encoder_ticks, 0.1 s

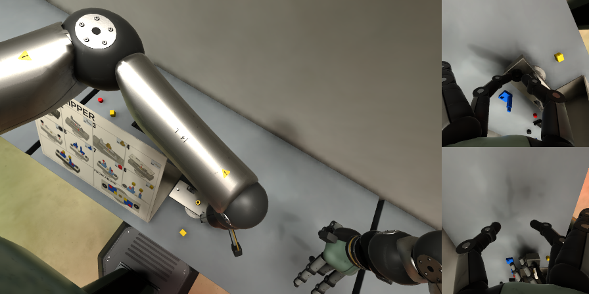R joints 116 76 -125 119 -79 0 -49, 405 -415 1006, 0 0 -100, -100 1 0, 52, tips 0 -35 145, 23 103 129, 0 34 147, -23 103 129. L joints 92 -17 -108 92 -72 1 152, 346 -162 947, 0 0 -100, -68 73 0, 15, tips 0 20 145, 23 -102 129, 0 -13 147, -23 -102 130. Torso joints 830. Base. Camera 274 -121 1582, 37 10 -93, 51 -85 11
3363,2916,627,3404,1152,2049,1496,52,0,-35,145,23,103,129,0,34,147,-23,103,129,3092,1854,825,3091,1230,2056,3776,15,0,20,145,23,-102,129,0,-13,147,-23,-102,130,830,0,0,2048

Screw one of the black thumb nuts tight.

3363,2916,627,3404,1152,2049,1496,52,0,-36,145,23,103,129,0,34,147,-23,103,129,3106,1850,812,3096,1248,2068,3649,3,0,14,143,23,-99,132,0,-6,144,-23,-101,131,830,0,0,2048
